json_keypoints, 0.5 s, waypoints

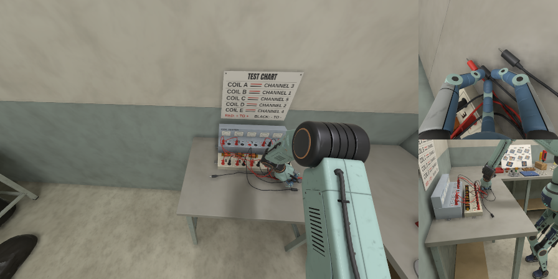R 515 -210 18, 6 -67 -74, -6 74 -67, 14, tips 0 -15 147, 13 7 147, -13 7 147. Base. Camera 56 215 691, 75 5 -66, 6 -100 0
{"arm": {"points": [507.8, -129.6, 106.5, 515.8, -222.6, 29.2, 513.7, -197.6, 6.4], "thumb": [0.0, -15.4, 146.9], "index": [13.1, 6.9, 146.6], "middle": [-12.9, 6.9, 146.5]}, "base": [0.0, 0.0, 0.000]}

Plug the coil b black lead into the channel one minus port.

{"arm": {"points": [507.8, -130.3, 105.0, 515.0, -218.2, 23.1, 513.7, -203.5, 9.6], "thumb": [0.0, -14.6, 146.2], "index": [-1.6, 1.2, 138.0], "middle": [2.2, 1.0, 138.0]}, "base": [-0.1, 0.0, 0.000]}
